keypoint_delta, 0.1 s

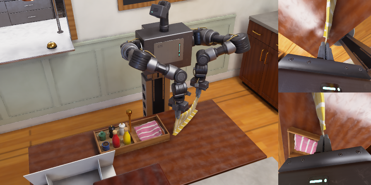R 184 1130 1345, -1 100 0, 80 1 -60, 2. L 342 1130 1554, -2 100 1, -80 -2 61, 2. Base. Camera 1272, -3 57 82, 100 4 0

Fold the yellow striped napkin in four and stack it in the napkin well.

R485481515496500505503501499 L484481517500500501507500496 B500500500
